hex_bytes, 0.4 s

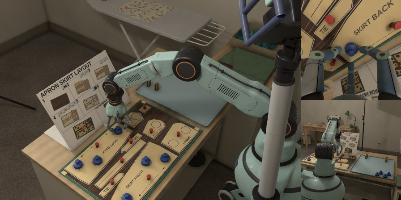R -150 1073 1019, 0 100 0, -96 0 29, 50, tips 0 -33 147, 29 16 146, -28 17 147. Base. Camera 1126, 0 67 74, 100 0 0

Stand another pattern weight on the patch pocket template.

68E6565EE8087FC8CEA46800800800800800800800800800800800800
